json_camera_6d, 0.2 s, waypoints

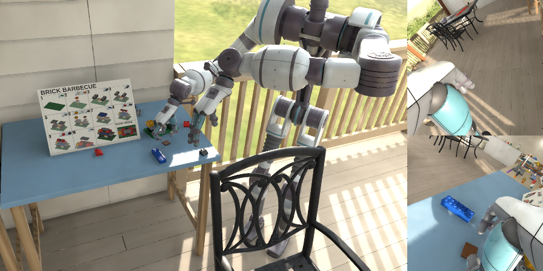R -188 13 1745, -1 89 46, -75 30 -59, 29, tips 24 24 133, 25 92 135, 9 55 93. L 2 -16 1243, -6 83 55, 54 -44 72, 119, tips 21 13 152, 30 -130 154, 6 -130 154. Base. Camera 1803, 7 -83 -56
{"right": {"position": [-0.188, 0.013, 1.745], "rotation": [0.660, 0.353, -0.663, -0.751, 0.296, -0.590], "gripper": 0.029, "thumb": [0.024, 0.024, 0.133], "index": [0.025, 0.092, 0.135], "middle": [0.009, 0.055, 0.093]}, "left": {"position": [0.002, -0.016, 1.243], "rotation": [-0.842, -0.344, 0.416, 0.536, -0.440, 0.721], "gripper": 0.119, "thumb": [0.021, 0.013, 0.152], "index": [0.030, -0.130, 0.154], "middle": [0.006, -0.130, 0.154]}, "base": [0.000, 0.000, 0.000]}

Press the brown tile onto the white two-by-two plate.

{"right": {"position": [-0.189, 0.020, 1.750], "rotation": [0.659, 0.355, -0.663, -0.752, 0.294, -0.590], "gripper": 0.029, "thumb": [0.025, 0.024, 0.134], "index": [0.025, 0.093, 0.135], "middle": [0.009, 0.054, 0.093]}, "left": {"position": [0.002, -0.016, 1.243], "rotation": [-0.842, -0.344, 0.416, 0.536, -0.440, 0.720], "gripper": 0.119, "thumb": [0.021, 0.013, 0.152], "index": [0.030, -0.130, 0.154], "middle": [0.006, -0.130, 0.154]}, "base": [0.000, 0.000, 0.000]}
